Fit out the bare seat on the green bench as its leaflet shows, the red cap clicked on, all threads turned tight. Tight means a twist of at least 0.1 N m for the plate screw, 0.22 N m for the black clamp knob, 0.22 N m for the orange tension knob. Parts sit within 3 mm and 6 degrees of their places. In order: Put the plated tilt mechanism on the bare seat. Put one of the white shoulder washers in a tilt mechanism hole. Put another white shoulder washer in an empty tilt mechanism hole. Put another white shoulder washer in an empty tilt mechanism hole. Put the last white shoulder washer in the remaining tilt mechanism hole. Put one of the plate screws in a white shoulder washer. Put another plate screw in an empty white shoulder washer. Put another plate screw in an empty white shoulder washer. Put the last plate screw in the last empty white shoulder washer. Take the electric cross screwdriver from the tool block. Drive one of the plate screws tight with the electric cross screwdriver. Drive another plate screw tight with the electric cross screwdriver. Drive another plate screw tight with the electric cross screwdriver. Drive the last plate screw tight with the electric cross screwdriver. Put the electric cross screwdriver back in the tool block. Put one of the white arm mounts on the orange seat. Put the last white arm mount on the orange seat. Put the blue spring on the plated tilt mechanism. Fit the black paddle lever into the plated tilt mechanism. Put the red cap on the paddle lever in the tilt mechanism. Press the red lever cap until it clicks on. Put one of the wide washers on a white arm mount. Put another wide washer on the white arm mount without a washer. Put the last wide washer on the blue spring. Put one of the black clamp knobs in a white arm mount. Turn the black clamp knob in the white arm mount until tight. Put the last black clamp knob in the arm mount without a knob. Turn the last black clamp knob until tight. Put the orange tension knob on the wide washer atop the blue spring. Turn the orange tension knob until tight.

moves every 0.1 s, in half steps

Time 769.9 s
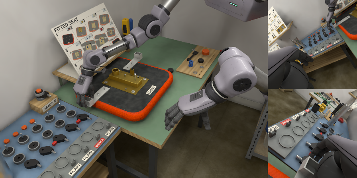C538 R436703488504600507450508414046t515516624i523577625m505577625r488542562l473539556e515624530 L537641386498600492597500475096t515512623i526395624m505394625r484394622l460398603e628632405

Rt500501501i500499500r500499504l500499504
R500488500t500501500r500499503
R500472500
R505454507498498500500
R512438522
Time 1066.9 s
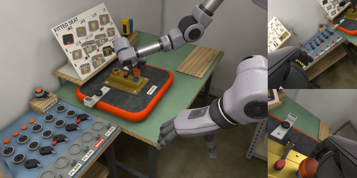C538 R497686528500600500568500573043t515516624i523575625m505574625r488543555l472540551e558616503 L529621349496600492587500451096t515512623i526395624m505394625r484394622l460398603e621612345

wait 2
Rt502520496i499490498m500490497
Rt501508499i500496499m500496499
Rt500499500i500501500m500501500
hold
Rt500499500i500501500
Rm500501500
Rt501498500i500502500m500502500
Rt501494500i501506500m500508500r500499503l500499502
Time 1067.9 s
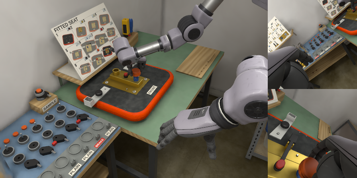C538 R497686528500600500569500573050t515513624i523578625m505577626r488543555l472540551e557616503 L529621349496600492587500451096t515512623i526395624m505394625r484394622l460398603e621612345

Rt500494500i501506500m500509500r500499505l500499504
Rt500497500m500506500r500499506l501498505
Rm500501500r500499505l500499505
Rt500501500r500499505l500499504
R500500500500496500500r500499504
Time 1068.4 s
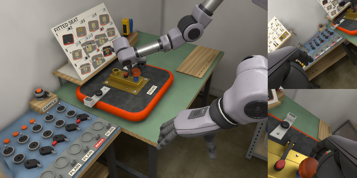C538 R497686528500600500569500573060t515509624i524584625m505584626r489541564l473538558e557616503 L529621349496600492587500451096t515512623i526395624m505394625r484394622l460398603e621612345

R500500500500476500500r500499503l500500502
R500502500500450500500
R502504500500420500500
R502502500500398500500
R502500500500388500500
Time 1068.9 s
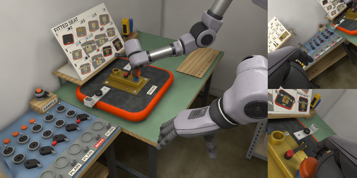C538 R496686528501600499510501599059t515510624i524584625m505584626r489540566l473538560e571624503 L529621349496600492587500451096t515512623i526395624m505394625r484394622l460398603e621612345

R502500502500384502500
R500500502500384502500
R500500502500386502500
R498500500498386502500
R500500500498388502500
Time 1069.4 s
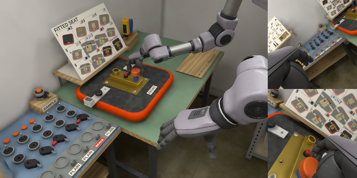C538 R496687528502600500418501557059t515510624i524584625m505584626r489540566l473538560e596630515 L529621349496600493587500451096t515512623i526395624m505394625r484394622l460398603e621612344

R500498502498384502500
R500498502496386503500
R498498500496390503500
R498498500498390500500
R498498500498392500500
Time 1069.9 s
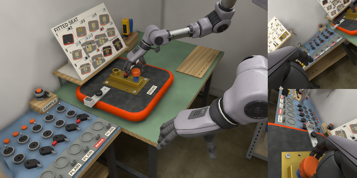C538 R497687528501600502409501459059t515510624i524584625m505584626r489540566l473538560e598624539 L529621349496600492587500451096t515512623i526395624m505394625r484394622l460398603e621612345

R498498500496392501500
R498498500496388499500
R498496498496386499500
R498496498496384499500
R500496500498384498500
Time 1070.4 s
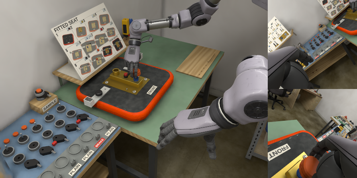C538 R496687528499600501489501401059t515510624i524584625m505584626r489540566l473538560e575616543 L529621349496600492587500451096t515512623i526395624m505394625r484394622l460398603e621612345

R500496498500384498500
R499498496499384496500
R499498496499388496500
R499496496502390498500
R502494498502404498500
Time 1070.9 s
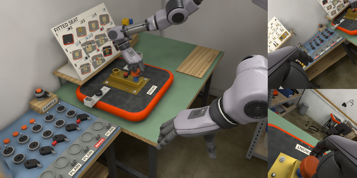C538 R496687528498600499580501440059t515510624i524584625m505584626r489540566l473538560e544604522 L529621349496600492587500451096t515512623i526395624m505394625r484394622l460398603e621612345

R503494495501428496500e436434438
R504494499504450497500e465462459
R504496499504476497500
R504498499
hold
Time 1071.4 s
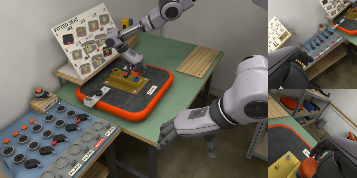C538 R497686528500600500594500466059t515510624i524584625m505584626r489540566l473538560e535595513 L529621349496600492587500451096t515512623i526395624m505394625r484394622l460398603e621612345

hold
R500500498500500500500
Rt500501500i500499500m500499500
R500500500t500505500i500495500m500495500
hold
Rt500505500i500495500m500494500
Rt500504500i500495500m500494500
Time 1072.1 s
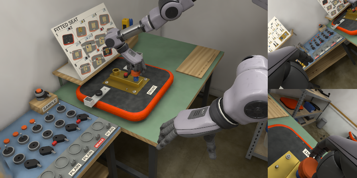C538 R497686527500600500594500466050t515513624i523579625m505579626r489540566l473538560e535595513 L529621349496600492587500451096t515512623i526395624m505394625r484394622l460398603e621612345

Rt500499500i500495500m500494500
Ri500495500m500494500
Rt500504500i500499500m500498499
Rt501515498i500496499m500495498r500500498l500500498
Rt501523496i499492499m500492497r500500497
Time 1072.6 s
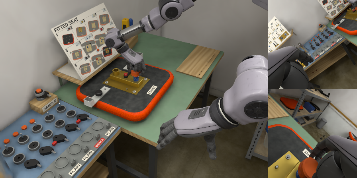C538 R497686527500600500594500466046t515514624i523576625m505575626r489540566l473538559e535595513 L529621349496600492587500451096t515512623i526395624m505394625r484394622l460398603e621612345

R500500500500502500500t502524495i499490498m500489496l500500497
R500502500500522500500t502524495i499488498m500487496r500500497e504506513
R498502500500546500500r500500497l500500498e528530534
R498502502500574500500i499488498l500500498
R498502502500594500500i499487498r500500497l500500498
